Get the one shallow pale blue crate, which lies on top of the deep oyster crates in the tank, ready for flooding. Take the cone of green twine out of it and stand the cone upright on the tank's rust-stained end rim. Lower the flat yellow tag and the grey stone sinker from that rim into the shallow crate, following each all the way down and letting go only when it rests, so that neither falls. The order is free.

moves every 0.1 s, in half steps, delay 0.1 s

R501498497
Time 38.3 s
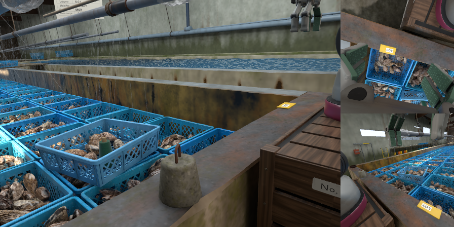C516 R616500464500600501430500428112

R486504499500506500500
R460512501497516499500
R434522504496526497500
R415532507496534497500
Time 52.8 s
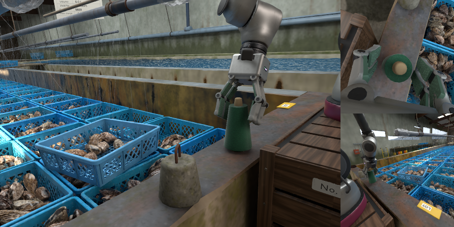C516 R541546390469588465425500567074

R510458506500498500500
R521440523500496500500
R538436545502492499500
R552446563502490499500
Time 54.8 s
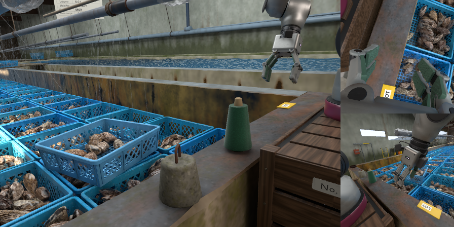C516 R596536461468589467428500569081

R562528576503496496500
R550536562501494497500
R533540539
R516534516502498499500
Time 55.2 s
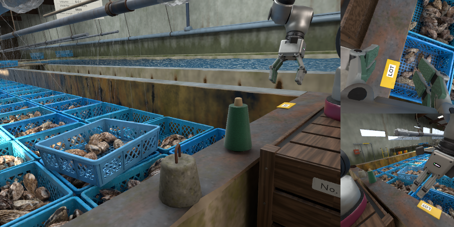C516 R607541475470590467427500568081

R505516504
hold
hold
hold
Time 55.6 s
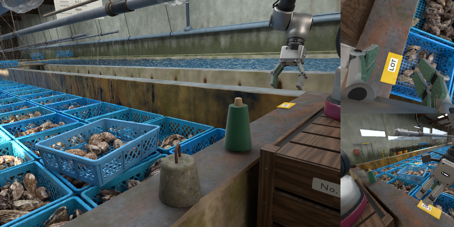C516 R610546479471590467426500567081

hold
hold
hold
R498496496
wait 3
R501516497500500500480
R503534496
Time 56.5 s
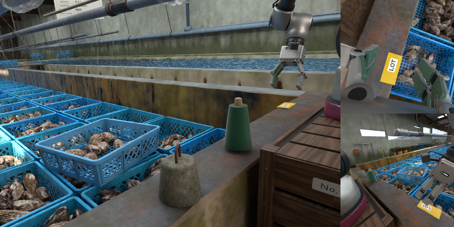C516 R610546479471590467426500567081

R502544495
R502544495
R503540496
R503528496
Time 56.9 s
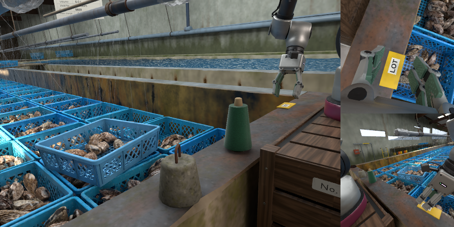C516 R610554479471590467425500567061

R500512496
R499502498
hold
hold
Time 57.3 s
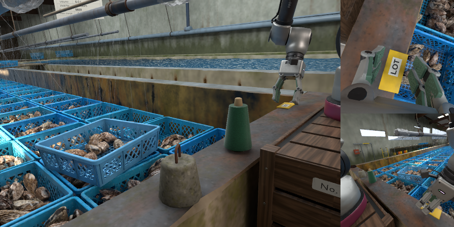C516 R610560478471590467425500567061

hold
R501500497
R501506497
R501508497
R499508498
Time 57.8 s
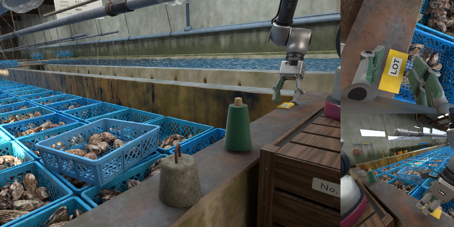C516 R610561479471590467425500567060

R499506498
R499506498
R501496497
hold
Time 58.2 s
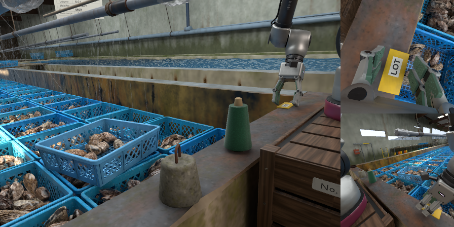C516 R610562478471590467425501567061

hold
R499498498
hold
hold
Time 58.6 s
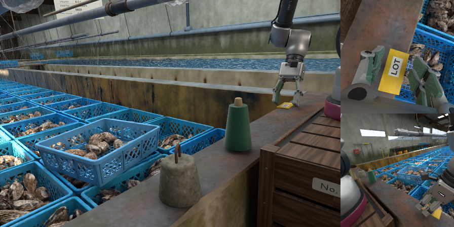C516 R610562478471590467425501567061

R499498498501502502475
hold
hold
hold
hold
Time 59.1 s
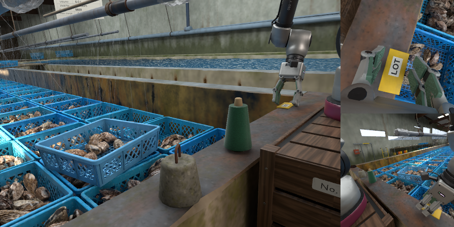C516 R610562479470590467426500567060

R498500496
hold
hold
R498470496
R494440497
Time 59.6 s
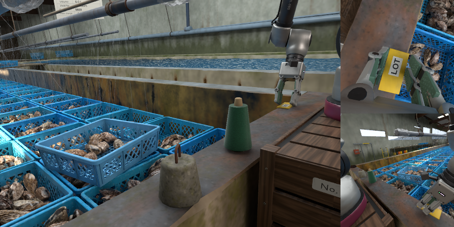C516 R610561479471590467426501567044

R475424495500502500500
R450428495500506500500
R419456494500510500500
R399488494500514500500
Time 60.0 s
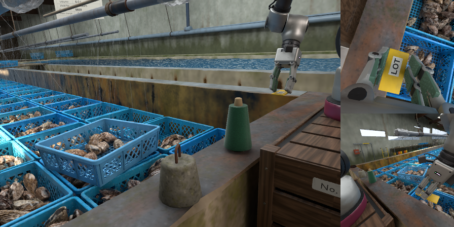C516 R603547478470590469428500570044

R388508495499516503500
R388512495499516503500
R388514495499516503500
R388514495501516502500
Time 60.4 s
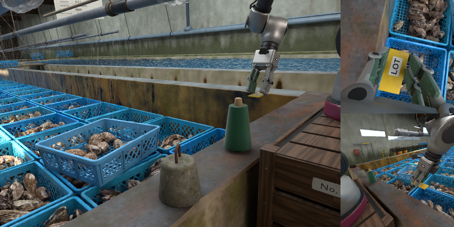C516 R583549478467590471435501576044

R388514495501516502500
R388512495501516502500
R388514495499514503500
R388514495499514503500
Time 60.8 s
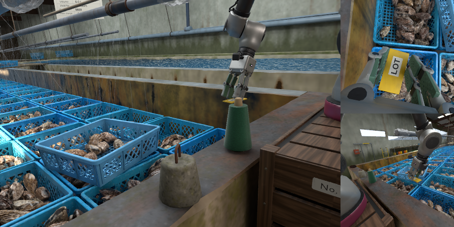C516 R556553477464590476445500584044

R388514495501516502500
R390512494501516502500
R390514494501516502500
R388514495501516502500
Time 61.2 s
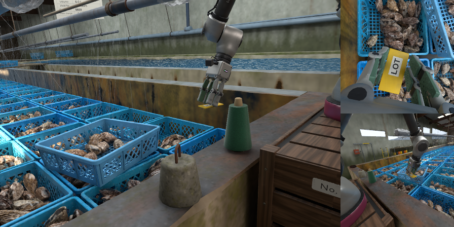C516 R533556476461590480455500589044

R388514495501516502500
R390514494501516502500
R390514494501516502500
R391512496501516502500
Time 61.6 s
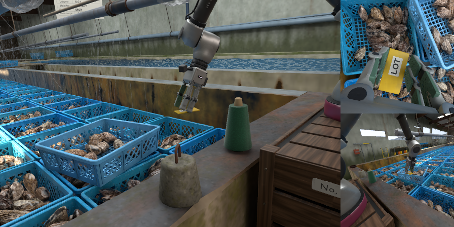C516 R512560476460590484464500593044

R391514496498516501500
R391514496501516502500
R391514496501516502500
R391514496501516502500
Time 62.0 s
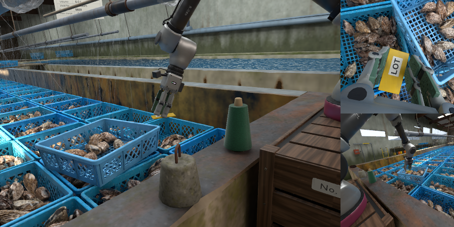C516 R485564475458590489476500597044

R391516496501516502500
R391516496501516502500
R391520496501516502500
R393524496503514501500
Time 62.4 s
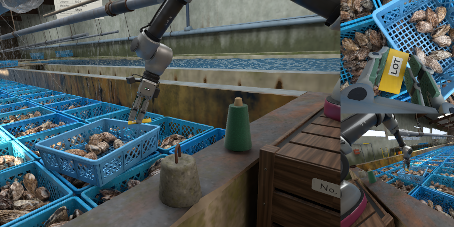C516 R462567475457590494487501599044

R395532496503514501500
R398540496501516502500
R403550498501514502500
R410558497501514502500
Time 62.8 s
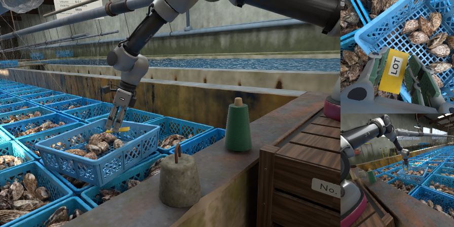C516 R442574474457590498496500600044

R420570496501512502500
R430582497502510504500
R447592499502508504500
R462596498502506504500
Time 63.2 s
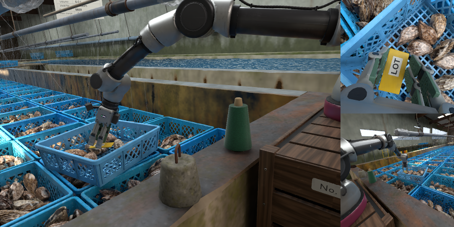C516 R423592473457590502505500600044

R478586498
R491572500501502502500
R498554501
R502542499
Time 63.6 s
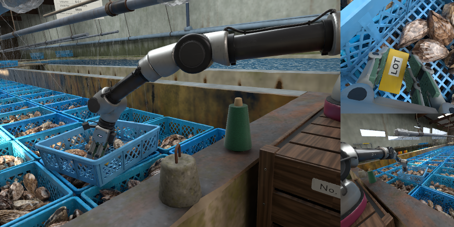C516 R418609473457590503508500600044

R502522499
hold
hold
hold
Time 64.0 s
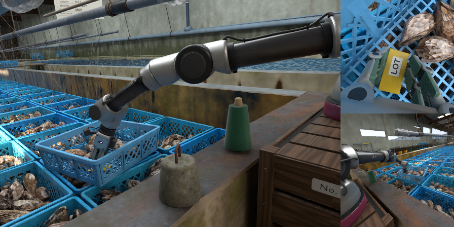C516 R418614473456590504508500600044

hold
hold
R504496500
R505496502
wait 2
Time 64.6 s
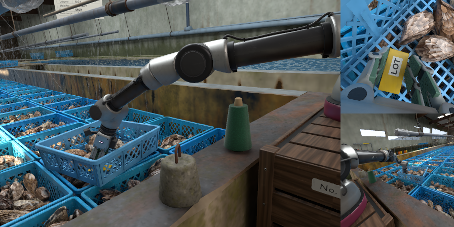C516 R419614473456590504508500600044

hold
R502498499
R502502499
R502504499
R502506499
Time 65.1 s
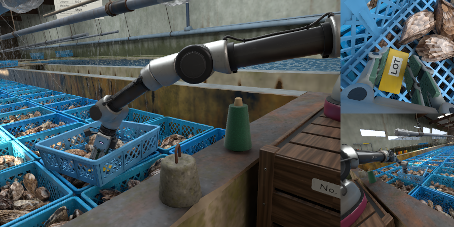C516 R419615473456590504508500600044

R503508501
R504508500
R502496499
hold
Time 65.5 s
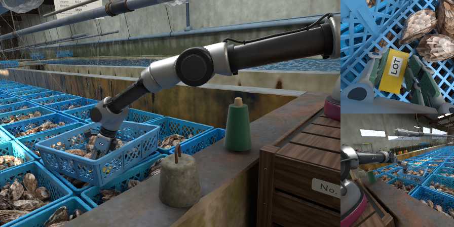C516 R419616473456590504508499600044

hold
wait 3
R503496501500500500512
hold
hold
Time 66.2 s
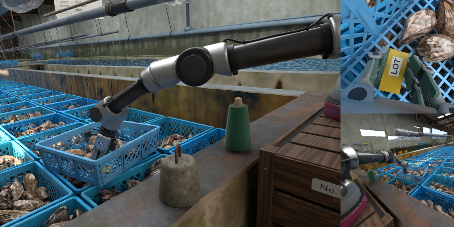C516 R419616474456590504508500600044

hold
hold
hold
R504488498
R504464495
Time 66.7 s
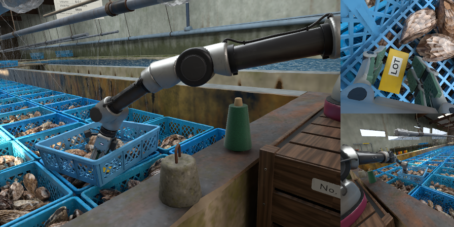C516 R419616474456590504508500600056

R505436493500498500500
R511410483500496500500
R519398472498492501500
R527396458498490501500
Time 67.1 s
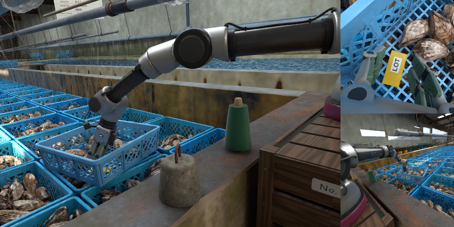C516 R420607473456590503507500600056

R534406450500488500500
R540412440500484500500
R545420432498482501540
R547428427498480501540
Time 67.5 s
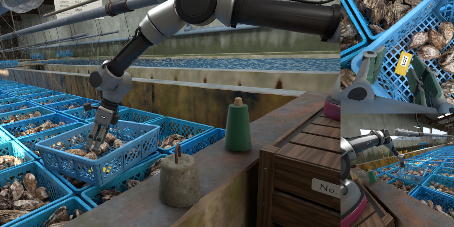C516 R427584462455589499498500600056

R548434421498480501540
R551440418499480503540
R554444416498478501534
R556448415498476501500
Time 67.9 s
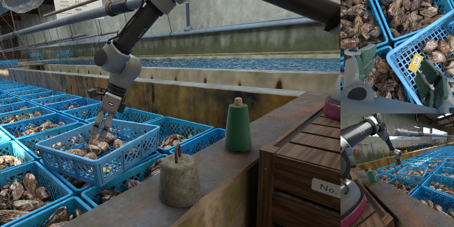C516 R437571446453588493484499599095

R555452413498476501500
R557454412498478501500
R556456410496478502500
R556456410496476502500
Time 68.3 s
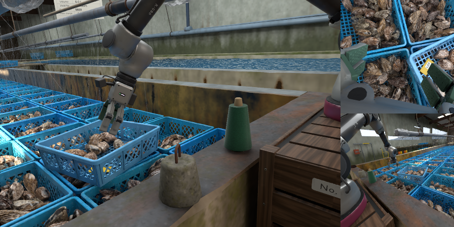C516 R449561428454587486468499595112

R556456410496476502500
R557454412496476502500
R557454412498476501500
R557456412498478501500
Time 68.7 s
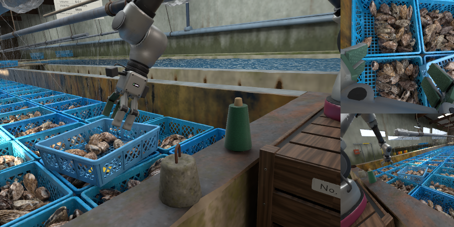C516 R461552409455586477453499588112

R558456409496478502500
R558454409496476500500
R557454412496476500500
R557456412496476502500
